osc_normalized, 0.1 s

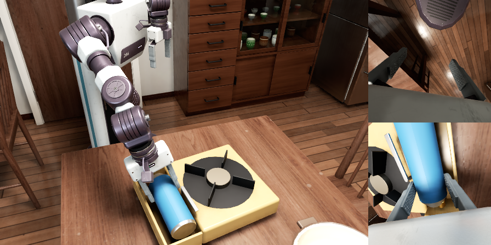R 614 -570 73, 30 10 -95, -60 -75 -27, 65. L 303 -60 192, 0 0 -100, 0 100 0, 104. Camera 917 -1046 697, -37 73 -58, 89 46 0

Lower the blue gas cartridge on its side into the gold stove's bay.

[0.001, -0.002, -0.016, 0.000, 0.000, 0.000, 0.04, 0.000, 0.000, 0.000, 0.000, 0.000, 0.000, -1.00]
